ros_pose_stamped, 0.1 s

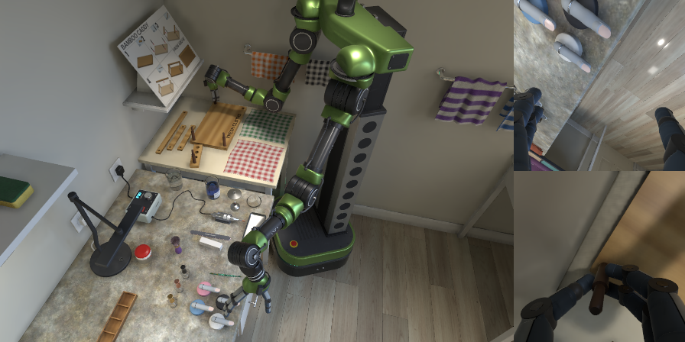R 472 -557 64, -4 -14 -99, -15 98 -14, 8, tips 0 -13 145, 12 15 146, -12 10 145. L 532 685 73, 33 34 -88, -94 6 -33, 126, tips 0 75 145, 12 -74 147, -12 -74 147. Base. Camera 603 1122 1219, -15 -67 -73, -98 22 0
right_pose: {position: {x: 0.4721, y: -0.5573, z: 0.0644}, orientation: {x: 0.071, y: -0.995, z: 0.070, w: 0.027}}
right_gripper: {position: 0.0083}
right_thumb: {thumb_x: 0.0000, thumb_y: -0.0131, thumb_z: 0.1452}
right_index: {index_x: 0.0115, index_y: 0.0149, index_z: 0.1461}
right_middle: {middle_x: -0.0115, middle_y: 0.0098, middle_z: 0.1455}
left_pose: {position: {x: 0.5320, y: 0.6854, z: 0.0733}, orientation: {x: -0.685, y: 0.686, z: 0.004, w: 0.247}}
left_gripper: {position: 0.1261}
left_thumb: {thumb_x: 0.0000, thumb_y: 0.0752, thumb_z: 0.1454}
left_index: {index_x: 0.0115, index_y: -0.0741, index_z: 0.1465}
left_middle: {middle_x: -0.0115, middle_y: -0.0741, middle_z: 0.1465}
base: {forward: 0.0000, left: 0.0000, turn_left: 0.000}

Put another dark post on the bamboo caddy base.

right_pose: {position: {x: 0.4721, y: -0.5573, z: 0.0643}, orientation: {x: 0.071, y: -0.995, z: 0.070, w: 0.027}}
right_gripper: {position: 0.0132}
right_thumb: {thumb_x: 0.0000, thumb_y: -0.0161, thumb_z: 0.1442}
right_index: {index_x: 0.0115, index_y: 0.0181, index_z: 0.1451}
right_middle: {middle_x: -0.0115, middle_y: 0.0141, middle_z: 0.1455}
left_pose: {position: {x: 0.5320, y: 0.6853, z: 0.0734}, orientation: {x: -0.685, y: 0.686, z: 0.004, w: 0.247}}
base: {forward: -0.0001, left: -0.0001, turn_left: 0.000}
